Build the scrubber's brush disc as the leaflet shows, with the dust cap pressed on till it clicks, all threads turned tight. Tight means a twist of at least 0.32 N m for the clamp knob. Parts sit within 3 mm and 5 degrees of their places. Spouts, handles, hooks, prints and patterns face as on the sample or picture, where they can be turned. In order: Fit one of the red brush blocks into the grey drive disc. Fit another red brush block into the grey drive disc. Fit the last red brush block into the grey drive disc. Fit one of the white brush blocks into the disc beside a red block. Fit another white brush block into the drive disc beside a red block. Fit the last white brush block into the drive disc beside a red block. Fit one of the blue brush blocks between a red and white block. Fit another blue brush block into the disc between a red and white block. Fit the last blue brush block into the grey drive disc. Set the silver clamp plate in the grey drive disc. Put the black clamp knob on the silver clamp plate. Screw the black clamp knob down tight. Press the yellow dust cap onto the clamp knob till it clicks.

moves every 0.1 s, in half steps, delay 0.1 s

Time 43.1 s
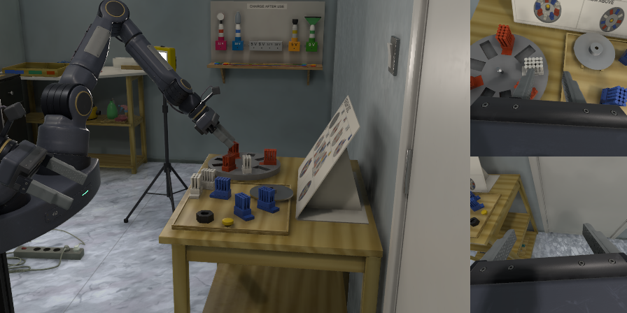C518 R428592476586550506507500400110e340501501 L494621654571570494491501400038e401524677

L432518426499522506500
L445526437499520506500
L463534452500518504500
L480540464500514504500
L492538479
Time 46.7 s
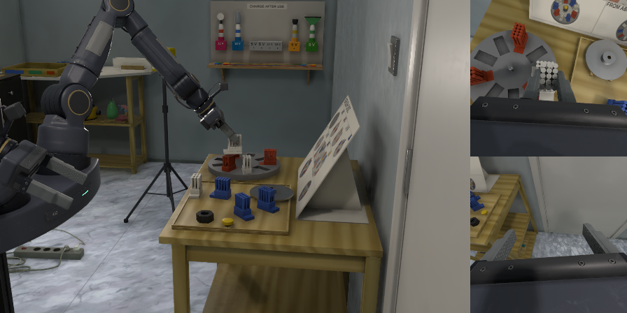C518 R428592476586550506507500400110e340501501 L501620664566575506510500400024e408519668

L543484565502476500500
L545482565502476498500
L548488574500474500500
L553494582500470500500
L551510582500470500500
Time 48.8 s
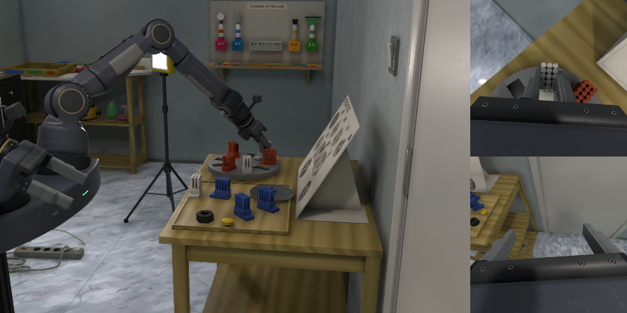C518 R428592476586550506507500400110e340500501 L526637699554575538556501417024e438539664

L498512500500500500510
hold
hold
hold
hold
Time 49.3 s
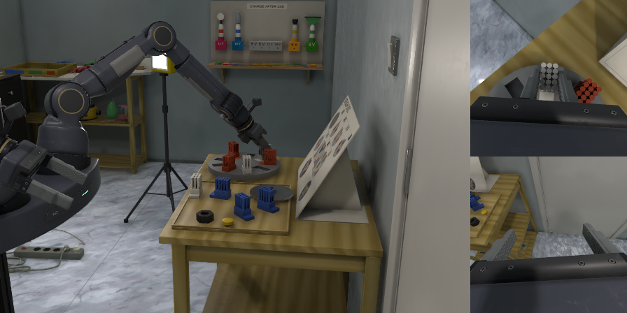C518 R428592476586550506507500400110e340500501 L526639699554575538557501418034e439541663

hold
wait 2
L491476493
L483452486500502498524
L475434473500508498500
L464426462500516498500
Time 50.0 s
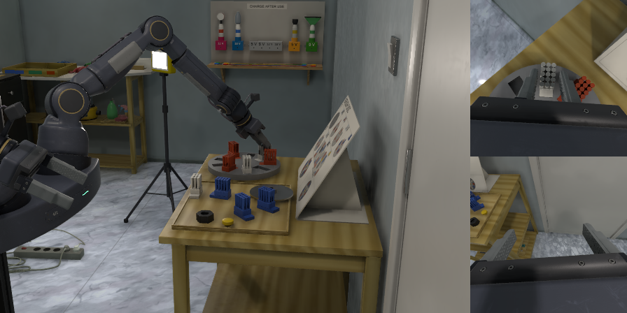C518 R428592476586550506507500400110e340500501 L524633697555574537555501417034e437537663

L452432446500520498500
L443446433500522496500e437436485
L438466423500522496500e436452499
L435484416500522498500e436468513
L435496414500522498500
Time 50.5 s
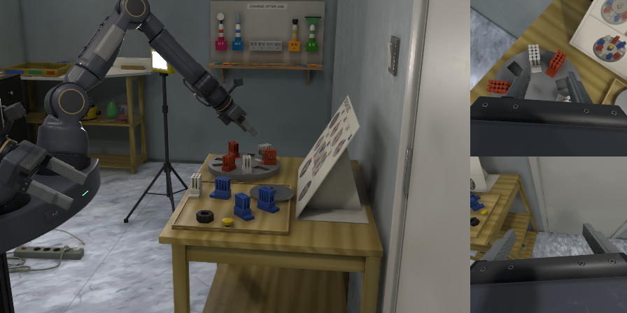C518 R428593476586550506507500400110e340501501 L510619680563573527539500408058e421520660

L435502414500522496500
L435504412498522496500
L435504412498522496500
L437504414500522498500
L437504414500522498500
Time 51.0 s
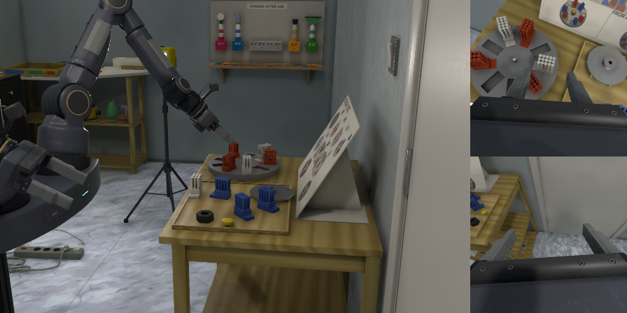C518 R428592476586550506507500400110e340501501 L493620657570570514520499402058e408517665

L435504412500524496500
L437504414500522496500
L439506415500522496500
L443510419500520498500
L452516428498518498500
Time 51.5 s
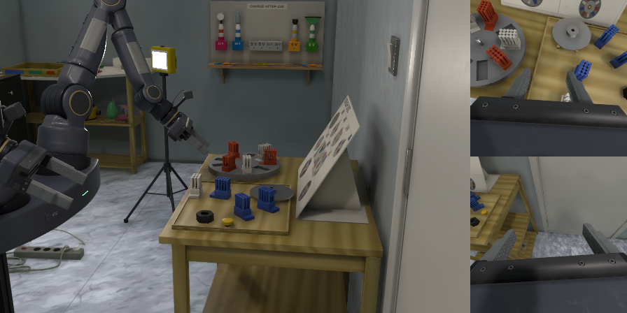C518 R428592476586550506507500400110e340501501 L476621634573568499499500400058e404516666

L461522437498516498500
L473532451500514498500
L486536464500512498500
L496532481
L501526492
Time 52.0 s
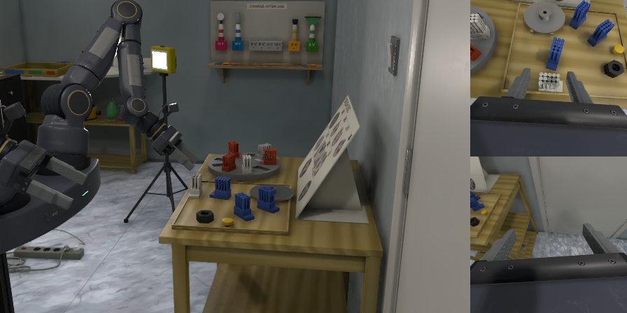C518 R428592476586550506507500400110e340501501 L469629620574567490486500401058e414526672

L502514498
hold
hold
hold
L502518498
L508536499
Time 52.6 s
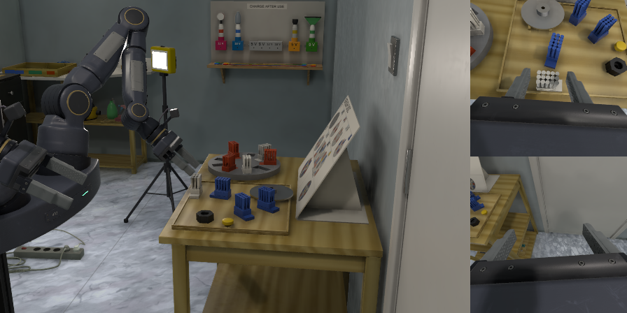C518 R428592476586550506507500400110e340501501 L469631620574567490486500401058e418532675

L510540499
L508532499502502500500
L502516498
L498504500500500500500
hold
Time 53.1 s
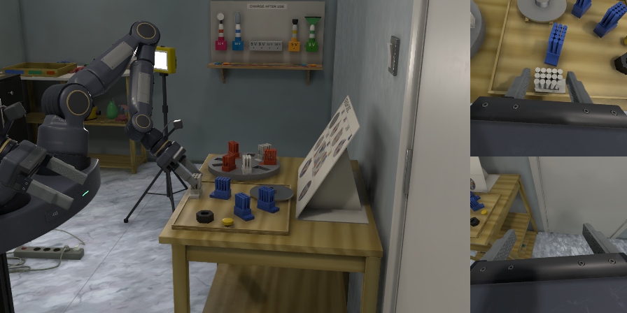C518 R428592476586550506507500400110e340501501 L472640620573567490485500401058e425543678

L498498500500500500460
L500498500500500500460
L498498500500500500460
L498498500500500500460
L498500500500500500460
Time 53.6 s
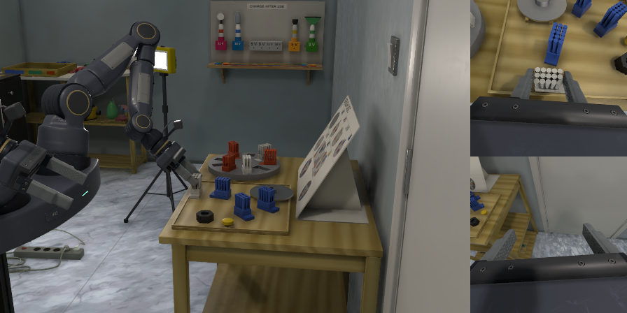C518 R428592476586550506507500400110e340501501 L471640620573567490486500401041e425543678

hold
hold
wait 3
L499476506500496500500
L502452514500492500500
L507438531500480500500
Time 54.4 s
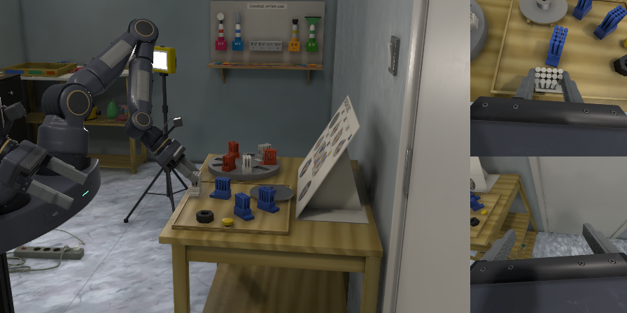C518 R428592476586550506507500400110e340501501 L472637621574567491488500401040e424541678

L510438551500468500500
L514448570500462500500
L517464582500462500500
L520476589500462498500
L520484593500460498500
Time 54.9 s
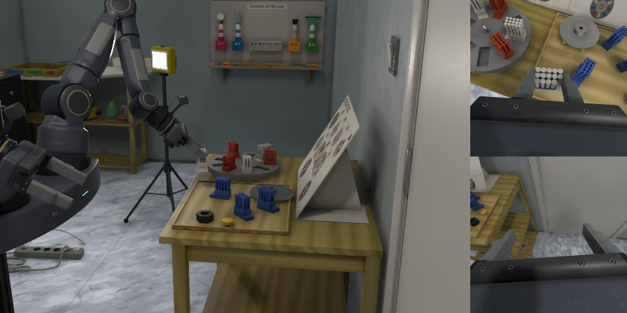C518 R428592476586550506507500400110e340501501 L475624637573567513518500402040e411521669

L519488595500460500500
L518490593502460500500
L516492592502460500500
L516492590500462500500
L516492590500462500500
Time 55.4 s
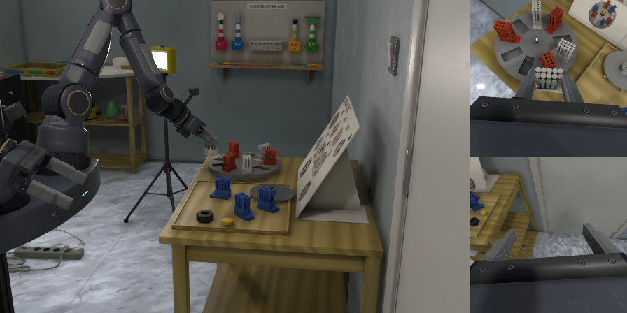C518 R428592476586550506507500400110e340501501 L481621663563567539552500415040e408518667

L516492590500460500500
L514498590500460500500e514518516
L514504586500462500500
L511520582502462500500
L510534572502462498500
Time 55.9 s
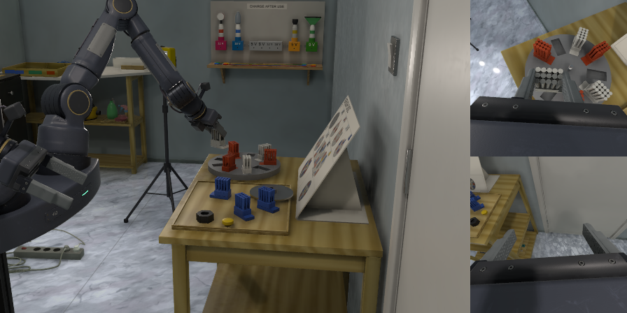C518 R428592476586550506507500400110e340501501 L485621685547568557577500436040e411521669

L507544549500470498500
L503548528500480500500
L498540514500490500500
L498530504
L498514500
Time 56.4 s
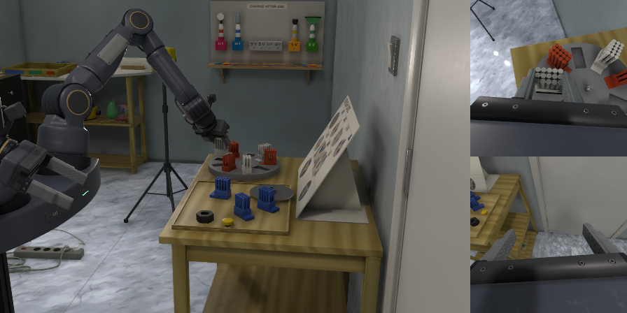C518 R428592476586550506507500400110e340501501 L487633697532567567590500456040e420533675

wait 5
L498498498
hold
hold
hold
L498504502
L498510502
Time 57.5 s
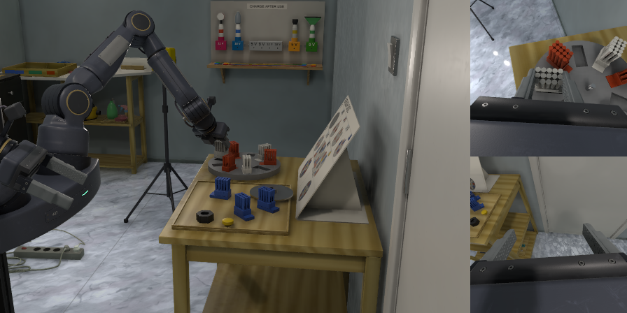C518 R428592476586550506507500400110e340501501 L487635697533567566590500456040e421535675

L498514502
L500514500
L498512500
L500512502500500500519
L498506502
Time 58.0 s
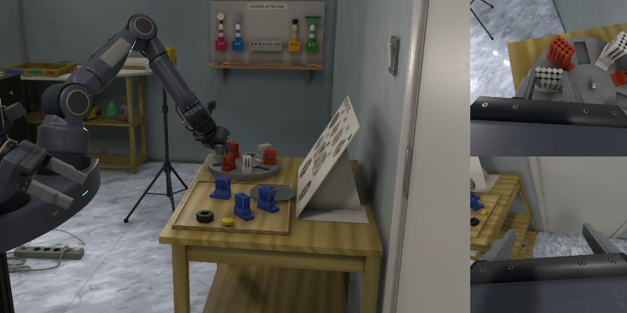C518 R428592476586550506507500400110e340501501 L487639697532567566590500456040e423537676

hold
hold
hold
hold
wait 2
L495476487
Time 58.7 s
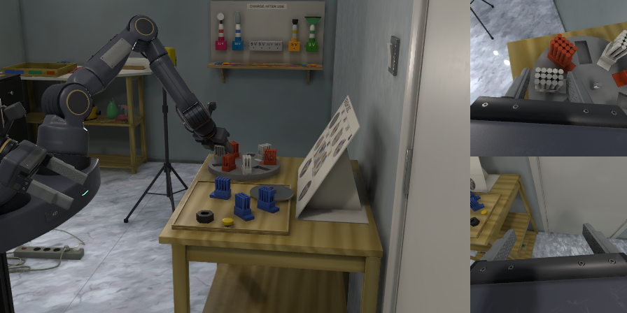C518 R428592476586550506507500400110e340501501 L487639697532567566590500456059e423538677

L493452473
L490436449500498500500
L490436426500496500500e489460471
L495448405e505474470
L498466395498496500500e523490470
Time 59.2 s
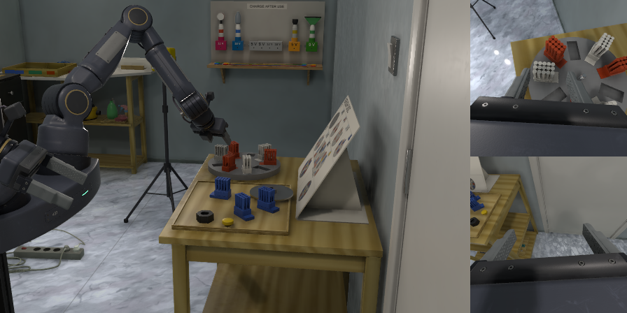C518 R428592476586550506507500400110e340501501 L486628687532567567590500457059e421530671

L502482390498496500500e540504470
L502492390500496502500e552516468
L504496390500496502500e556520464
L505496386498496500500e559524458
L503496386498496500500e560526452
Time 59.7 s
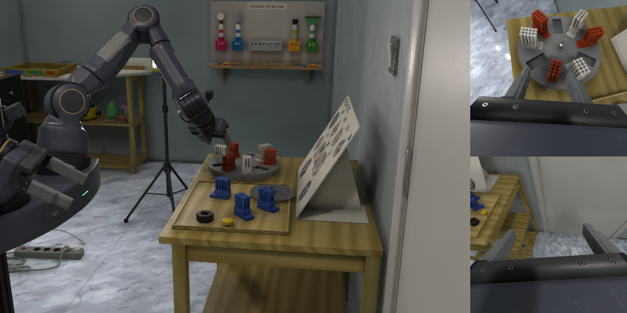C518 R428592476586550506507500400110e340501501 L486623658529568567592500460059e431531663

L503496386498496500500
L504498392500496502500
L504500394500496502500
L503504406
L503512418498498500500e540534446
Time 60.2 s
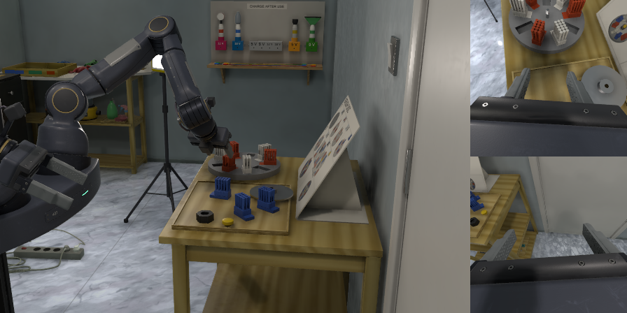C518 R428593476586550506507500400110e340500501 L488622627526569568593500464059e447538647

L505526436e535540456
L507534458498498500500e528538467
L504534482
L502528496
L500516502
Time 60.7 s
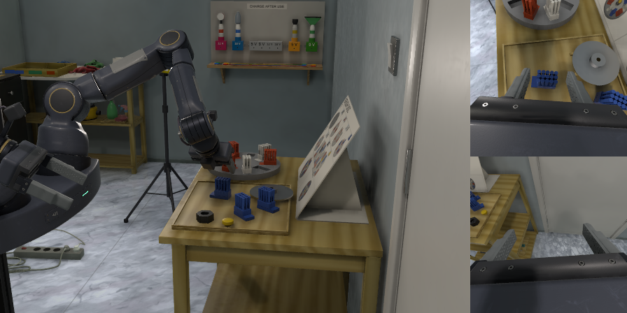C518 R428593476586550506507500400110e340501501 L489629612525570568594500466059e455547636

hold
hold
hold
L500500502
L500500504
L500502504
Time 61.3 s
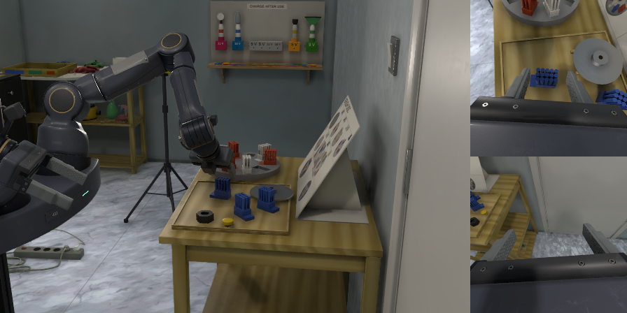C518 R428593476586550506507500400110e340501501 L489632613525570567594500465059e456548636

hold
hold
hold
L499516508
L500536514
L500540514
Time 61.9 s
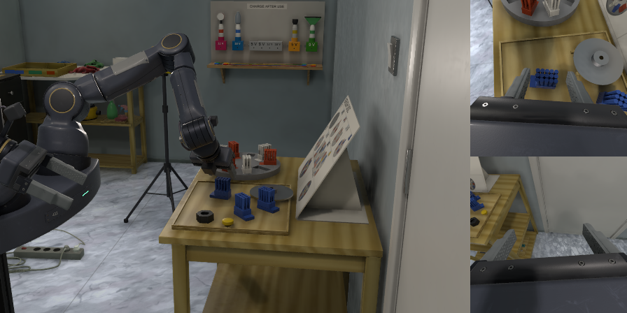C518 R428593476586550506507500400110e340501501 L490632613525570567594500465059e456549636

L501530510500500498500
L499518506
hold
hold
L498498502500500500460
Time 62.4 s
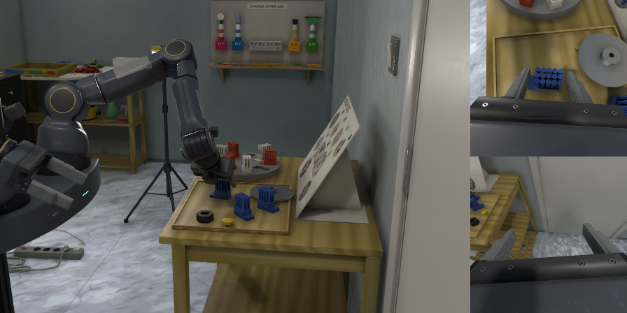C518 R428593476586550506507500400110e340501501 L490640616525569567594499465059e458553636

L498498502500500500460
L498498500500500500460
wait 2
L498498502500500500460
L498498502500500500490
L500498502500500500490
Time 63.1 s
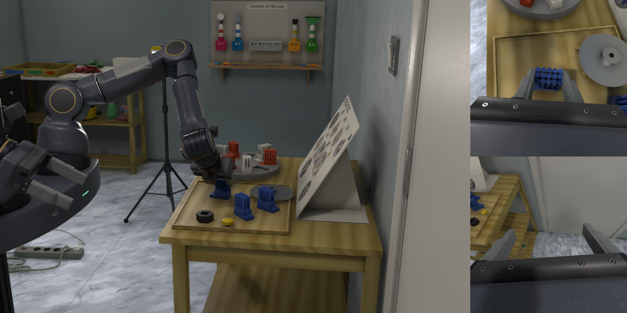C518 R428593476586550506507500400110e340501501 L490640616525569567594500465040e458553636

L500500500500500500490
hold
hold
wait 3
L503476508500502500500
L510452521500506500500
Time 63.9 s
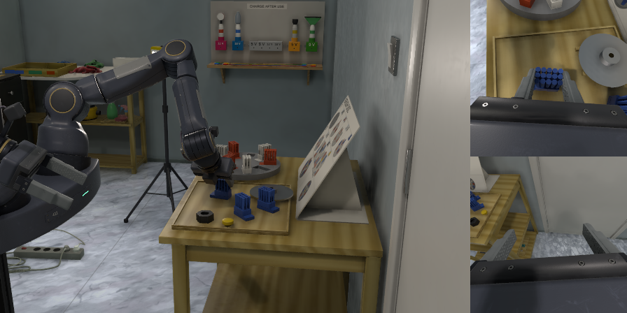C518 R428593476586550506507500400110e340501501 L490640616525569568594500466040e458553636

L523438543500512500500
L535440564500516500500e459454558
L545450580500518500500
L550460588500518500500
L552464592500518498500
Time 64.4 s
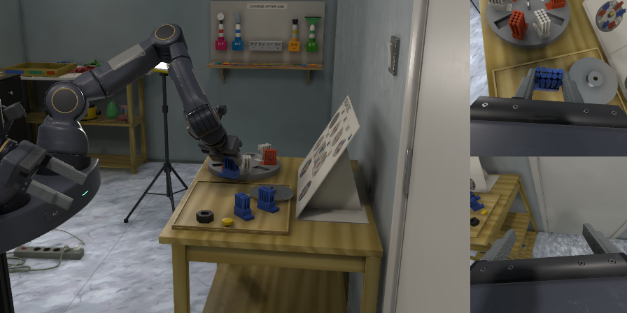C518 R428592476586550506507500400110e340500501 L498627629532570564589500455040e448541648

L552466594500520498500
L552470594500520500500
L552474592500520500500e459488544
L552486592500520500500e469502543
L551504586500518498500
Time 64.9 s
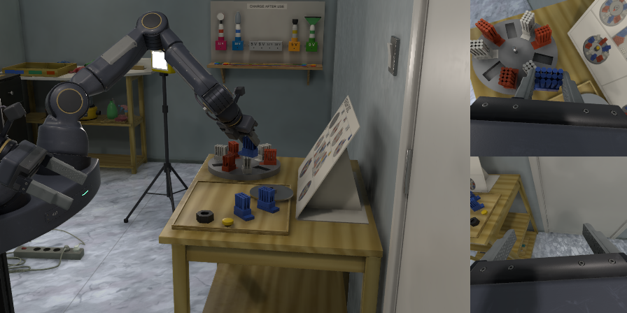C518 R428593476586550506507500400110e340501501 L512619654543570557580500440040e436534661

L541530569500516498500
L527552547500516498500
L515560528500512500500
L507554513
L502544504
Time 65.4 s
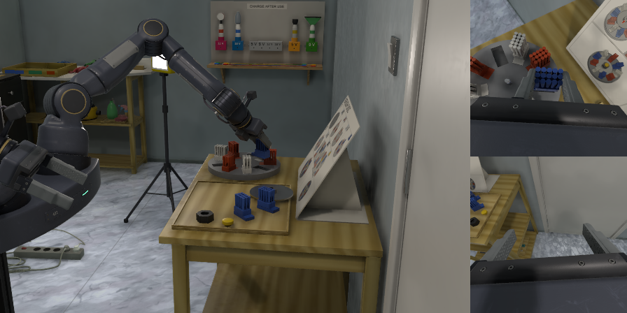C518 R428592476586550506507500400110e340500501 L522626670551569551571500429040e435541669

L498530500
L498516498
hold
hold
hold
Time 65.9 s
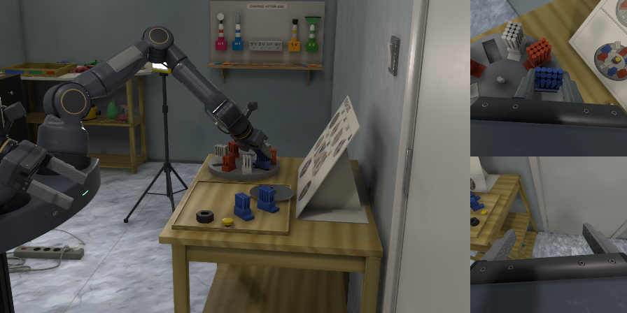C518 R428592476586550506507500400110e340500501 L523635671551570550570500429040e438546669

hold
hold
L496496498
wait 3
L498502500500502498500
L498506500
L498512500
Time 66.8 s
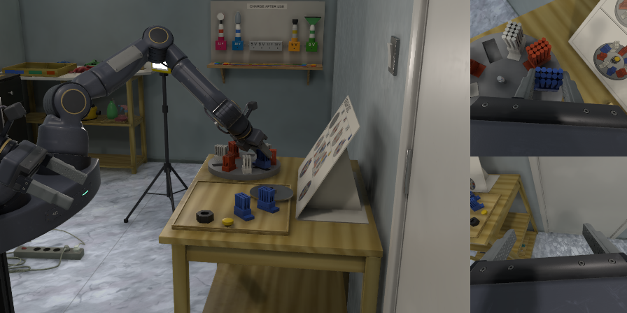C518 R428592476586550506507500400110e340500501 L523635671552569550570500428040e437546669

L498514500
L498514500
L498512500498500500518
L498506500
hold
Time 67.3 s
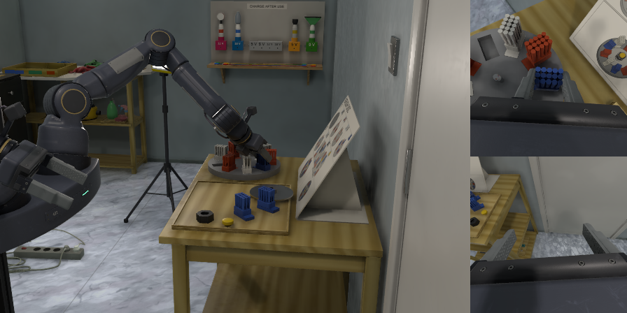C518 R428592476586550506507500400110e340500501 L523639671552569550569499428040e439548670

hold
hold
hold
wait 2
L493474491
L486448480
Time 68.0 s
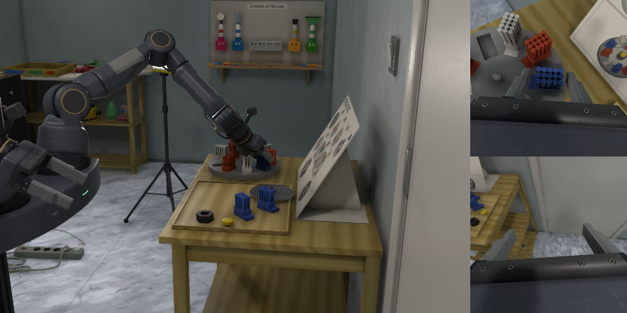C518 R428592476586550506507500400110e340500501 L523639671552569549569499428058e438548670

L478426463502502498500e475450491
L472422446502504498500
L470432424502506498500
L470448408502506498500
L471470398502506500500
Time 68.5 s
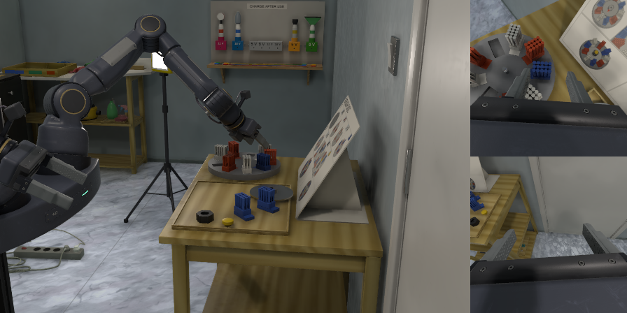C518 R428592476586550506507500400110e340500501 L517623659555568549567499426058e433536666

L474486392500506498500
L476500389500506498500e536510464
L476504391502506498500e543518459
L476504393e544518451
L476502393502504498500e543518444
